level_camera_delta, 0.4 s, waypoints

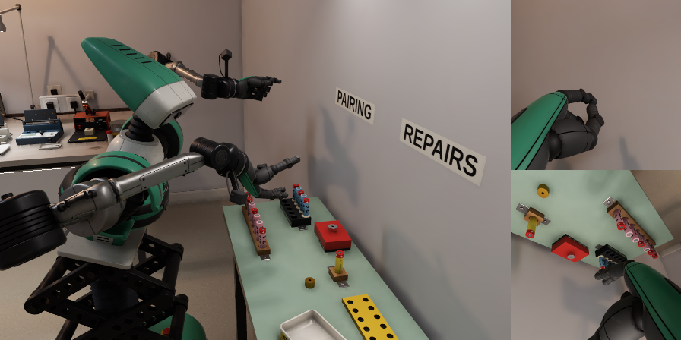R 71 357 806, 91 1 41, -20 88 42, 96, tips 15 -12 123, 24 105 124, 6 106 125, -10 40 66, -22 39 60. L 65 247 1253, 96 26 -11, -13 7 -99, 0, tips 33 -78 95, 29 -110 121, 5 -40 64, -10 -38 59, -22 -38 54. Base. Camera 1402, 0 39 92, 100 1 0

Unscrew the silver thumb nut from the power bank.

R514469521603518544500t500500500i500500500m499500500r500501501l500500500 L500499500500500500500t500500500i500500500m500499500r500500500l500500500 B500500500
